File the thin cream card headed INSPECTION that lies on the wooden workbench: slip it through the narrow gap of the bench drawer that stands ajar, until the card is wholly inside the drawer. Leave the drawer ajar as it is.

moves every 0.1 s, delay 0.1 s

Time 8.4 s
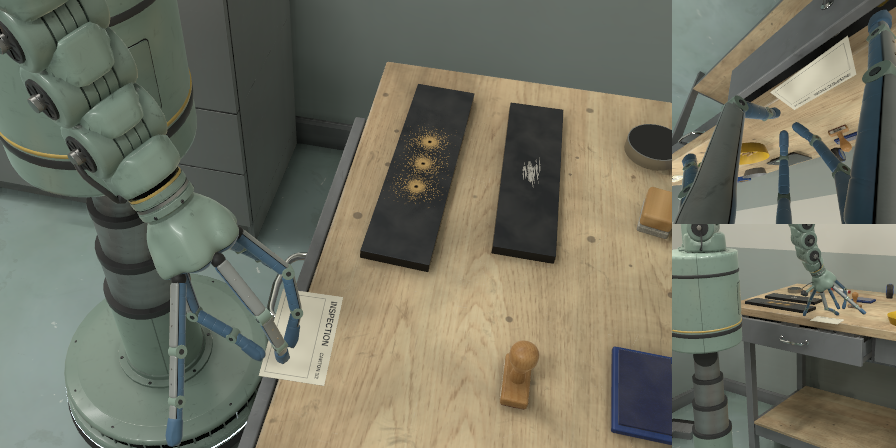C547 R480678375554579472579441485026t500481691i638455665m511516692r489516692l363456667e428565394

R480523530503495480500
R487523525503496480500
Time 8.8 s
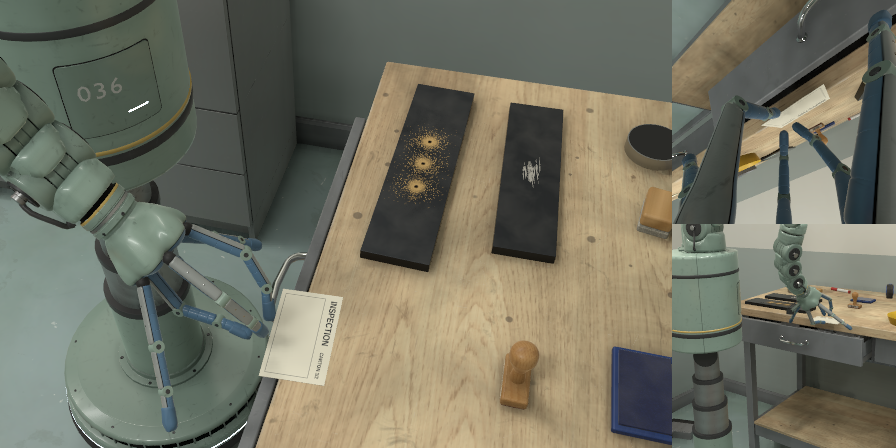C547 R476687386575562478561422486026t500481691i638455665m511516692r489516692l363456667e405588390

R514514505501498493500
R516508501
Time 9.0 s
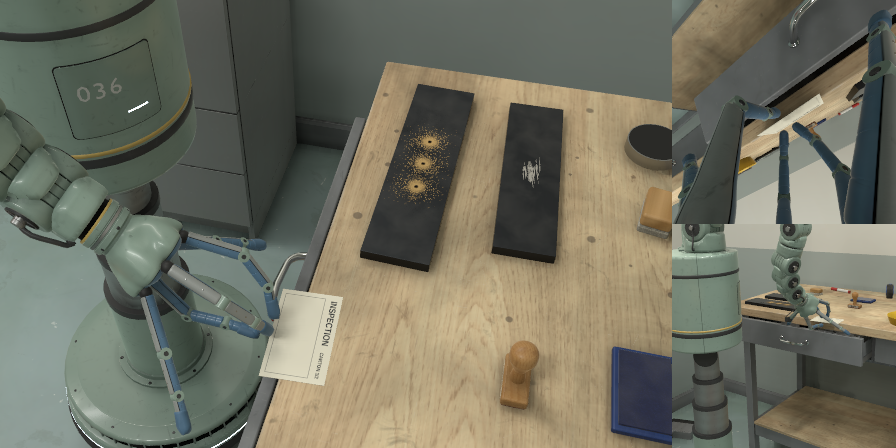C547 R479689388579558480556418486026t500481691i638455665m511516692r489516692l363456667e406595390

R512503497
R508501498500501500500
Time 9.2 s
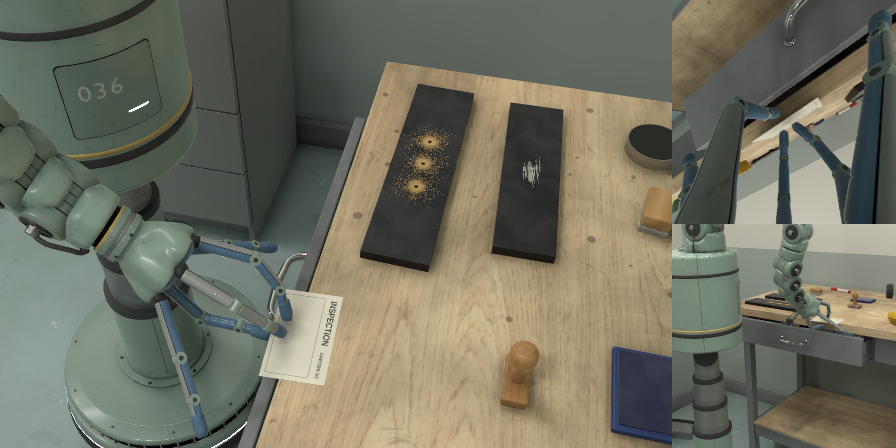C547 R482690387579557480556418486026t500481691i638455665m511516692r489516692l363456667e409595389

R506500499
hold
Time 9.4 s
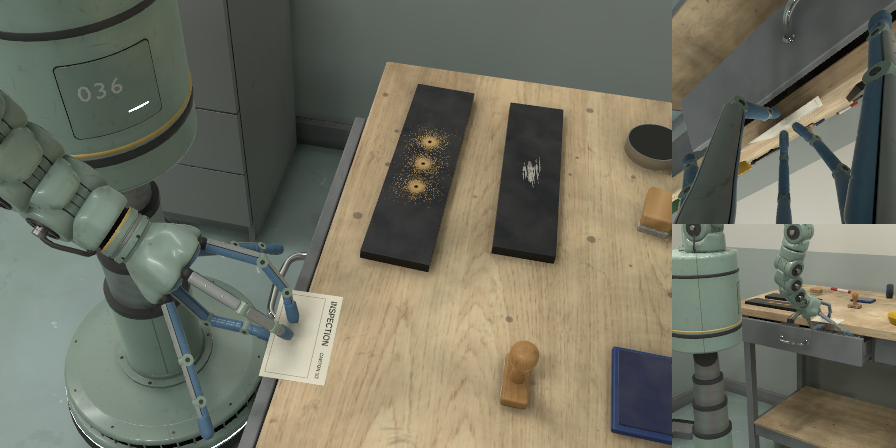C547 R483690387579557480556418486026t500481691i638455665m511516692r489516692l363456667e410595389

R501500499
hold
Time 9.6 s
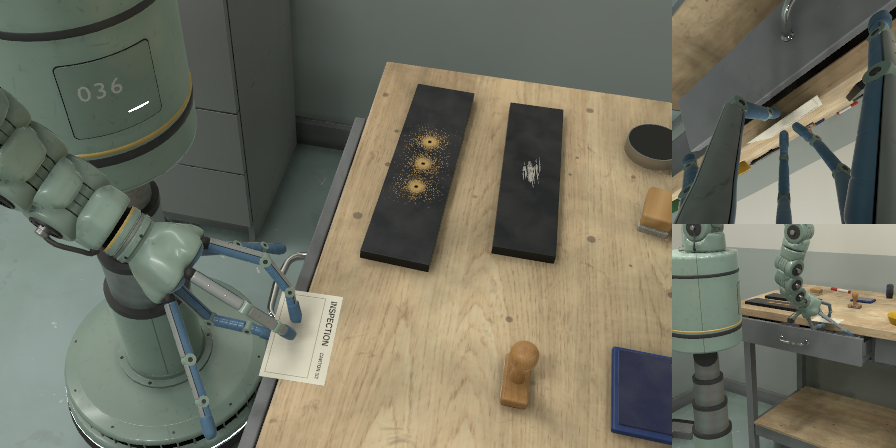C547 R484690387579557480556418486026t500481691i638455665m511516692r489516692l363456667e411595389

hold
Rt500503500m498497500r502497500
Rt500505500m497496500r503496500
